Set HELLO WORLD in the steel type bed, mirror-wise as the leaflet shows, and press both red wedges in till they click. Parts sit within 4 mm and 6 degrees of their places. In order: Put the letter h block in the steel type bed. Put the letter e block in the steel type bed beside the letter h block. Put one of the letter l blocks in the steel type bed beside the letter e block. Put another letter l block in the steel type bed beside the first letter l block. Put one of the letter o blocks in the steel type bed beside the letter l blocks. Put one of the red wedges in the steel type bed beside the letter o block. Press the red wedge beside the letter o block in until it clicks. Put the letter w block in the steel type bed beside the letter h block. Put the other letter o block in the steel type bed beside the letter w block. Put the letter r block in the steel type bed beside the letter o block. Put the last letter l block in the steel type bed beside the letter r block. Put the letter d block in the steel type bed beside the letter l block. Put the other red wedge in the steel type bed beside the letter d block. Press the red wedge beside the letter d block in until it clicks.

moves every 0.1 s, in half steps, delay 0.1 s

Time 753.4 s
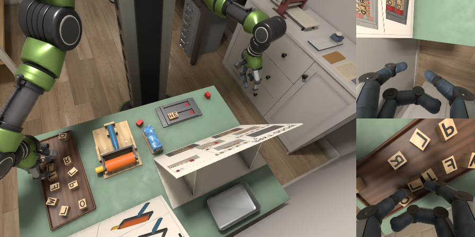C558 R409672299501600497502497400008t500476645i512523646m488478598e433580358 L594646379525588459467548582008t500524646i512477647m488521597e539590461

R500512503
R500498503i500501502
hold
hold
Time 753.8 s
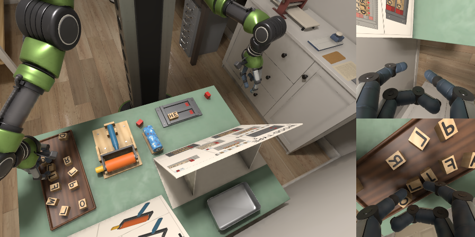C558 R408672299501600496502496400007t500476645i512521645m488478598e433580357 L594646379525588459467548582008t500524646i512477647m488521597e539590461

Ri500503502
Ri500504502
Ri500505502
Ri500506501
R502500504i500507500
R502498504
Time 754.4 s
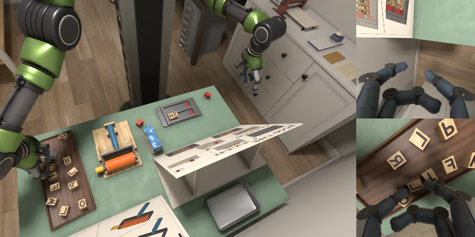C558 R408672299501600497502497400007t500476645i512522647m488478598e433580358 L594646379525588459467548582008t500524646i512477647m488521597e539590461

R501496506i500505499
R498494509i500501499
R497496510i500497499
R497500510i500496500
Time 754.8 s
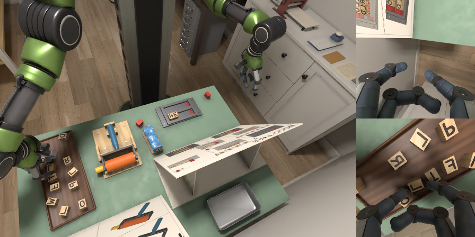C558 R409672300501600497502497400010t500476645i512528646m488478598e433581359 L594646379525588459467548582008t500524646i512477647m488521597e539590461

Ri500496500
R499504504
R499502504
R499502504
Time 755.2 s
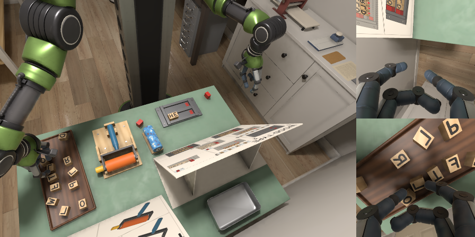C558 R408672301501600497502497400008t500476645i512524646m488478598e433581360 L594646379525588459467548582008t500524646i512477647m488521597e539590461

R500500507
R497498510
R498498513
R496498515
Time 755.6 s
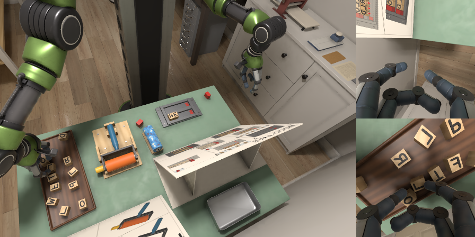C558 R408673301501600497502497400008t500476645i512523646m488478598e433581360 L594646379525588459467548582008t500524646i512477647m488521597e539590461

R496498515
R496498515
R497498510
R498498509
